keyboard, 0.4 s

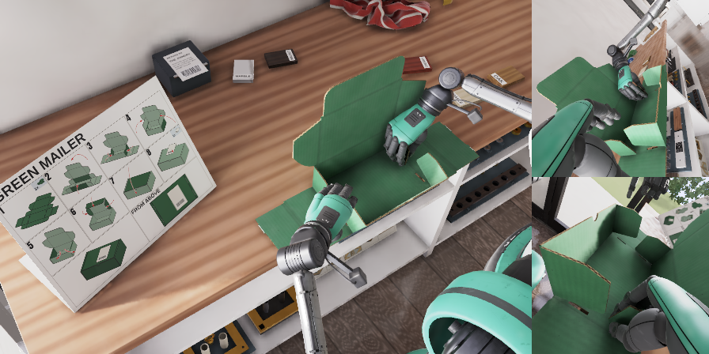R 325 1057 897, -4 100 -4, -84 -5 -54, 0, tips 17 41 124, 21 55 126, 4 52 125, -12 51 121, -26 50 109. L 139 964 651, 11 88 45, -50 44 -74, 96, tips 15 9 124, 21 -103 125, 4 -103 126, -13 -103 122, -28 -102 104. Base. Camera 1924, -1 78 62, 100 1 0

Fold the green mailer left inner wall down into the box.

R> w1 L> a10 f73 s51 i17 q12 l7 x1
